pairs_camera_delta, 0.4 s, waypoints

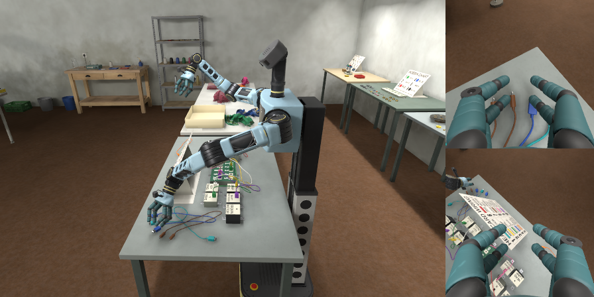R -249 -333 1624, -40 92 1, -68 -30 67, 40, tips 19 -28 131, 19 28 131, -19 28 131, -19 -28 131. L -298 326 1207, -37 91 -18, -82 -23 52, 32, tips 19 24 131, 19 -24 131, -19 -23 131, -19 24 131. Base. Camera 888, -2 -90 -43

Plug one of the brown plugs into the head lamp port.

R: position x=+0 y=+0 z=+0 rotation rx=+0.1 ry=+0.0 rz=+0.0 grip=-1 middle middle_x=+0 middle_y=-1 middle_z=-1 ring ring_x=+0 ring_y=+0 ring_z=+0 | L: position x=+11 y=+5 z=-14 rotation rx=-2.9 ry=-7.7 rz=-2.2 grip=+1 thumb thumb_x=+0 thumb_y=+0 thumb_z=+0 index index_x=+0 index_y=-1 index_z=+0 middle middle_x=+0 middle_y=+0 middle_z=+0 ring ring_x=+0 ring_y=+0 ring_z=+0 | base forward=+0 left=+0 turn_left=+0.0
